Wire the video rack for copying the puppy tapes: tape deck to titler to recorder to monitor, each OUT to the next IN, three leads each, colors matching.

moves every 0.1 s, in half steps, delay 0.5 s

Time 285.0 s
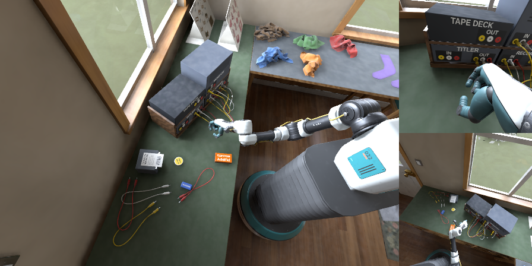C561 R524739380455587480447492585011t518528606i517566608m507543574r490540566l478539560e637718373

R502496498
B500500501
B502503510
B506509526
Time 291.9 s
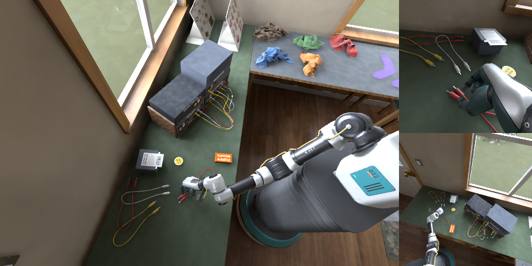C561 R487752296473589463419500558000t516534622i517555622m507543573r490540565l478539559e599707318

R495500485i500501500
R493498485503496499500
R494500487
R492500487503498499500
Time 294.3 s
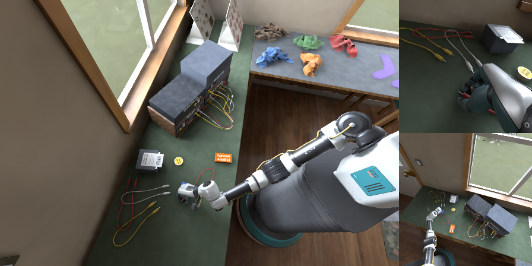C561 R483760289477591465416500554005t516531625i516559626m506543574r490540566l479539560e590698312

Rt500516495i502487495l501500497
Rt500514496i502489496m500500497r500500497
Rm500500497r500500497l501501497
Rm500500497
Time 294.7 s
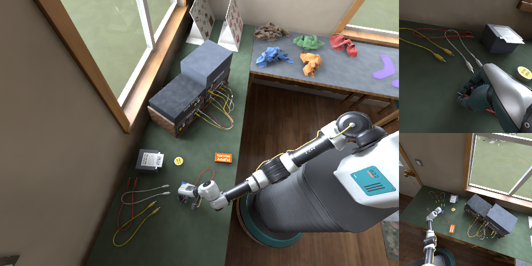C561 R483760289477591465416500554002t516532625i516555626m506543574r490540566l479539560e590698312

Rm500500497r500500497
Rm500500497r500501497l500500498
hold
R508502496500498500500m500500497r500501497l500501498
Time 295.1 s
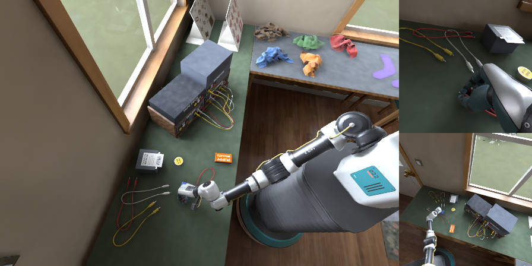C561 R483760289477591465416500554000t516535624i517552625m506543571r490540563l479539557e590698312

R514500490500496500500
R523498478500492500500
R530498468501488498500i501490496m500501498r500501499l500501499
R535496462500486500500t500506498i501494498
R536496458500486500500t501507498i502492497m500501499r499502499
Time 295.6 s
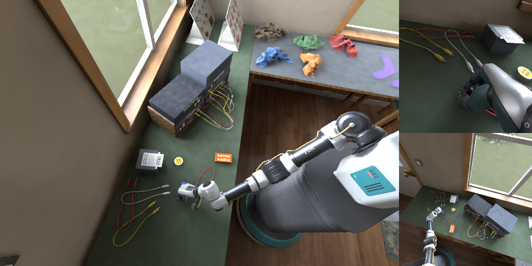C561 R483760289477591465416500554000t516535624i517552625m506543567r490541559l479540553e590698312

R536498460500486500500t500501501i500501501m500499511r500498510l501497508
R523496472500490500500r500498510
Rt500503501
Rt500501500i500497499
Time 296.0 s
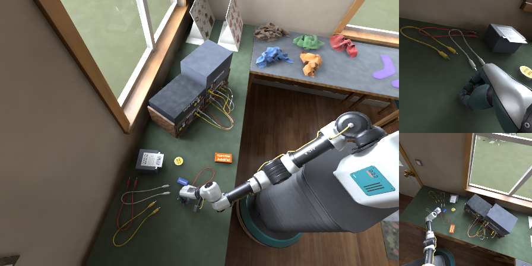C561 R486760286479591464414500551000t515540623i517549624m507544564r490541557l478541552e594700312

Rt500506498i501491497m500500499r500500499l500501500
Rt501511496i502487495m500500497r500500497l500500498
Rt501513495i502486494l501500497
Rt501504499i501495499m500500497r500500497l501500497
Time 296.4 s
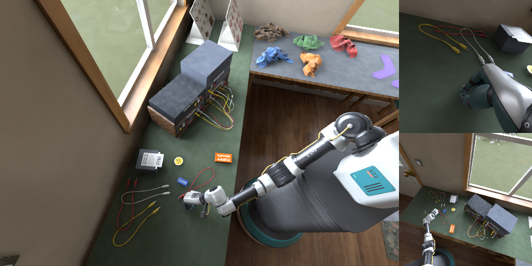C561 R492760278482591462410500543000t515540624i517552626m507543572r490540564l479539557e599703310

Ri501497499m500500497
Rt500500499i501500500m500500499
Rt500493500i499507501m500500502r500500502l500500502
R503496499t500488500i498514500m500500505r500501503
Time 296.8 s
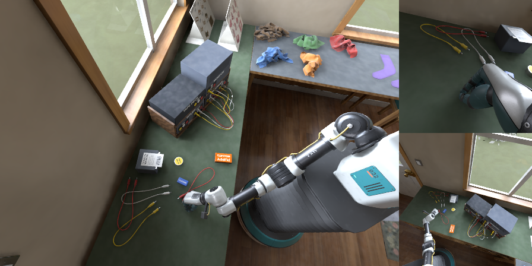C561 R492760278482591462410500543000t515540624i517551625m507543573r490540565l479539559e599703310

R503496499t500487500i498514500r500501503
Rt500489500i499511499r500500502l500500502
Ri499506500
Rt500499500i499503500
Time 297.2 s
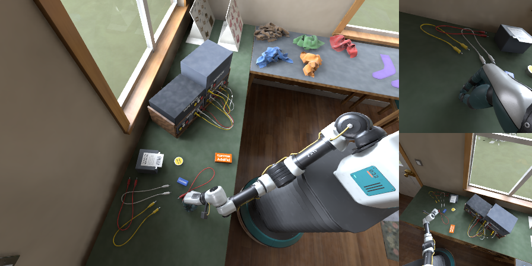C561 R492760278482591462410500543000t515540624i517552626m507543570r490540562l479539556e599703310

hold
Rt500506499i501496499m500500499
Rt500508499i501495499m500500497r500500497l500500498
R502494501
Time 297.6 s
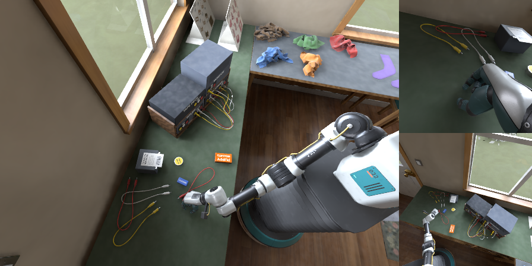C561 R492760278482591462410500543013t515527624i515566625m507543574r490540565l479539559e599703310

R502490501t500505499i500496499m500500497r500500497l501500497
R503478499t499495501i499502501m500500502r500500502l500500502
R503466499i499503501r500500502l500500502
R503436499
R503408499t500498501r500500501l500500501
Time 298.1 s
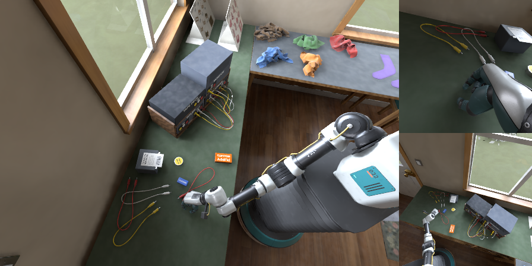C561 R492760278482591462410500543008t515530623i516564625m507543573r490540565l479539559e599703310

R503418499
R503456499
R503490499
hold
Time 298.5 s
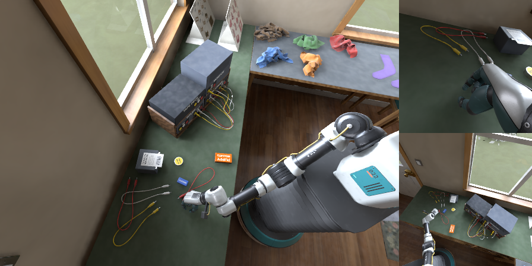C561 R492757278482591462410500543008t515530624i515564625m507543573r490540565l479539559e599704310

hold
Ri500501500
Rt500493501i499510502
Rt500479502i499524502
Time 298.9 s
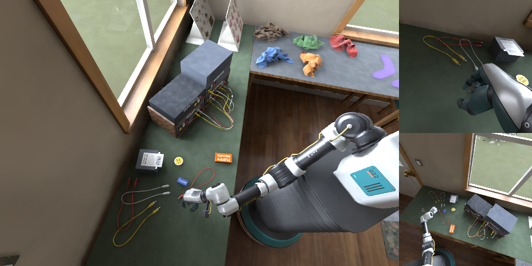C561 R492744278482591462410500543011t515528625i515565625m507543574r490540566l479539560e600704309

Rt500471501i499528501
Rt501471498i500525498
Rt501480497i501518496
Rt500488497
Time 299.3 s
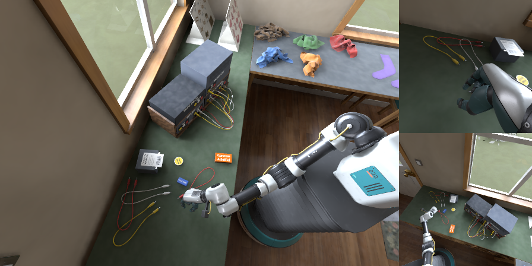C561 R492744278482591462410500543012t515528625i515566625m507543574r490540566l479539560e600704309

hold
Rt500497499
hold
hold
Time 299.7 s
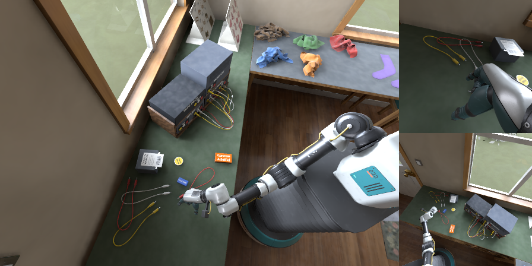C561 R492744278482591462410500543059t515497625i514598626m507543574r490540566l479539560e600704309

R506502519497502501500t500511502i500484500
R509506541497506503500t500516501i500482498
R516514569494512504500t500515499i500485494
R517516583492514506500t500510494i501487484
R520518581492512504500t500510488i501489486
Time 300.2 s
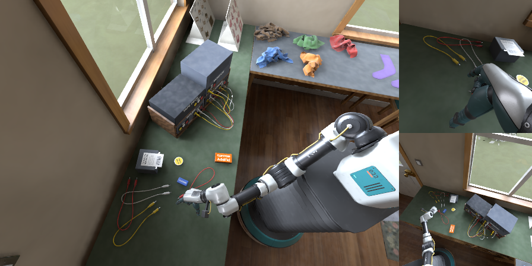C561 R492744278482591462410500543071t515488623i515605624m507543574r490540566l479539560e600704309

R517514570492510504500t500510484i501490490
R513508552495508502500t501511488i501490498
R511506536497506503500t502512493i501495500
R507500517t501510498i500495500
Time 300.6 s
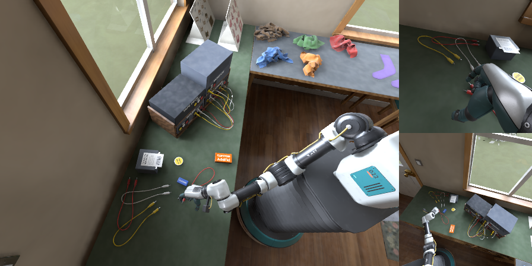C561 R493746285479590461411500546047t515503624i515587622m507543574r490540566l479539560e603707314

Rt500506499i500499499
Rt499498500i500497499m500500499r500500499l500500499
Rt500498500i500497500m499500500r500500501l501500500
Rt501502500
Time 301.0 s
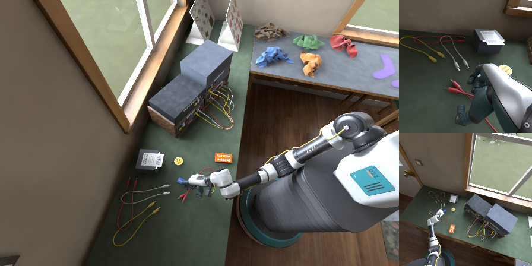C561 R496749299474587458415500552027t516516609i517573608m507543574r490540566l479539560e608713324

Rm500500501l500500501
Rt501505500i500499500
Rt500501500
Rt500497504i499504507
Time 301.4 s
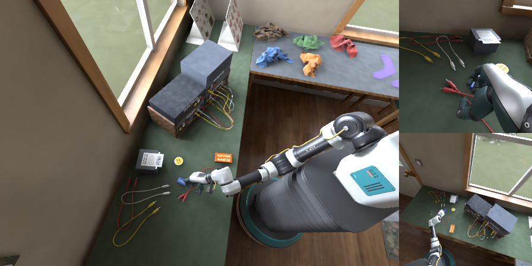C561 R496750301473587458415500553016t516524606i517568607m507543574r490540565l479539559e609714326

Rt500485514i497517516
Rt501476517i498531516
Rt497468511i499530508
Rt500476504i501518501
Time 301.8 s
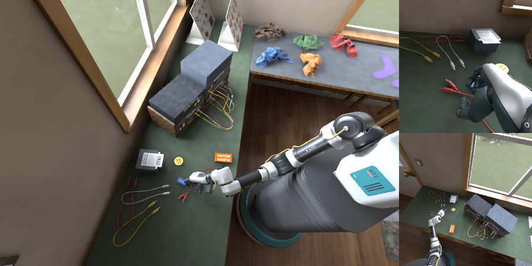C561 R496750301473587458415500553013t517526607i517566608m506543574r491540566l479539560e609714326

Rt499487500i501507499
Rt499496499i500504499
Rt498498499
Rt499508501i500494501
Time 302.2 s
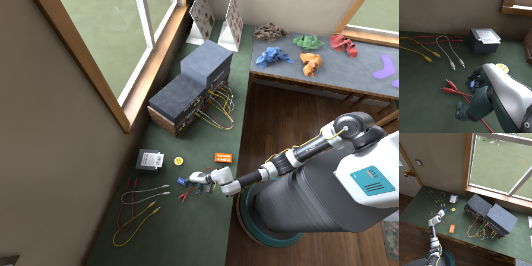C561 R496750301473587458415500553036t518513620i514584624m506543574r491540566l479539560e609714326

R498498495t500515501i500488501
R494500492503498499500t500515501i500486501
R491500488503496497500t500511500i500488500
R491500488503496497500t500511500i500488500
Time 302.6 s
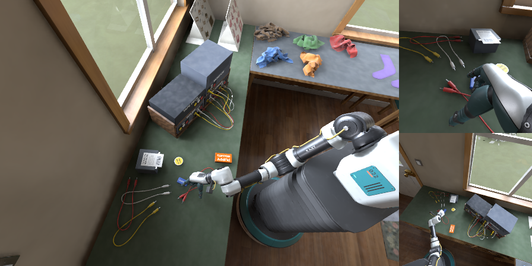C561 R496750301473587458415500553068t516490624i515604624m506543574r491540566l479539560e609714326

R493500489503496499500t500513500i500488500
R493500489504496499500t500512500i500488500
R493500489504496499500t500510500i500488500
R491500488505496498500t500508500i500488500
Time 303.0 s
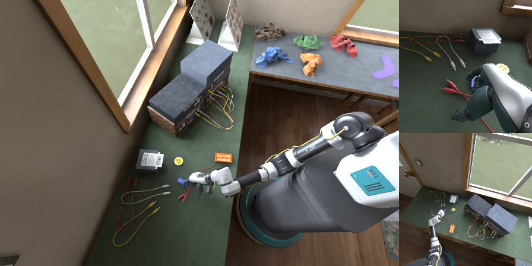C561 R495750300473587458415500553050t515503625i515593625m506543574r491540566l479539560e608713325

R492500487t500509500i500492500
R492500487503496499500t500505500i500494500
R494502487503496499500t500505500
R493500489503496499500t500502499i500497499
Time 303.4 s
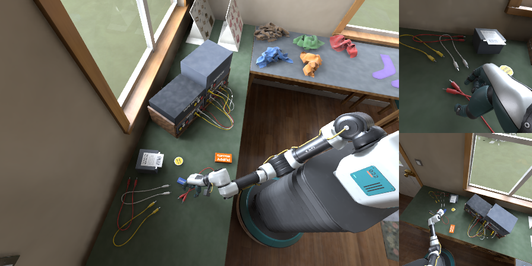C561 R493751298476588460414500550027t515518625i515576626m506543574r491540566l479539560e605711323

R493500489503496499500t500507498i501492498m500500499r500500498l500500498
R493500489503496497500t500503499i500497499m499500500r500500499l500500499
R491500488505496498500t500506499i501494499m500500498r500500498l500500498
R491500488504496499500t501509498i501492498m500500497r500500497l501500497
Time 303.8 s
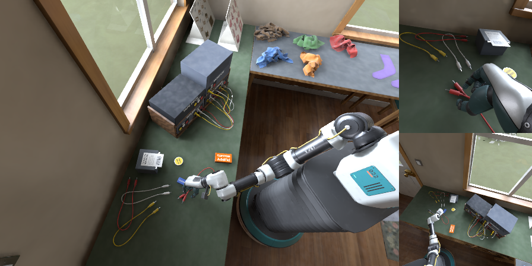C561 R492752296478589461413500549013t515526625i515566626m506543574r491540566l479539560e603710321

R493502489504496499500t500509497i501491497
R491498488503496499500t499495502i498507502m500500502r499500502l500500502
R491500488503496499500i498511503m500500502r500500502
R491500488503496499500m500500502r500500502
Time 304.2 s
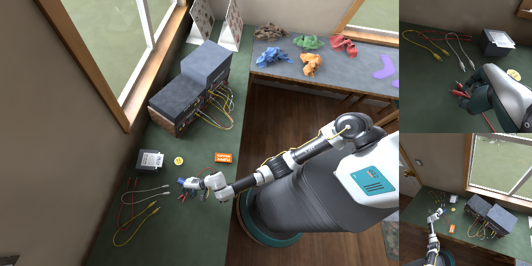C561 R490752294481591462411500546005t515532623i516560624m506543574r491540565l478539559e600707319

R493500489503496499500m500500501r500500501
R493500489503496497500t500499500
R496508492503498499500
R499514496
